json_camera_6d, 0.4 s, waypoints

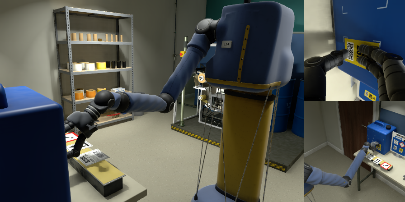R -333 183 749, -57 71 -41, -45 -69 -57, 20, tips 0 -24 176, 15 19 177, -15 19 178. Base. Camera 482, 1 -97 -25
{"arm": {"position": [-0.333, 0.183, 0.749], "rotation": [0.688, 0.132, -0.713, -0.454, -0.688, -0.566], "gripper": 0.020, "thumb": [0.000, -0.024, 0.176], "index": [0.015, 0.019, 0.177], "middle": [-0.015, 0.019, 0.178]}, "base": [0.000, 0.000, 0.000]}

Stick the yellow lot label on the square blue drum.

{"arm": {"position": [-0.331, 0.185, 0.779], "rotation": [0.678, 0.133, -0.723, -0.432, -0.724, -0.538], "gripper": 0.030, "thumb": [0.000, -0.024, 0.176], "index": [0.015, 0.029, 0.180], "middle": [-0.015, 0.029, 0.180]}, "base": [0.000, 0.000, -0.002]}
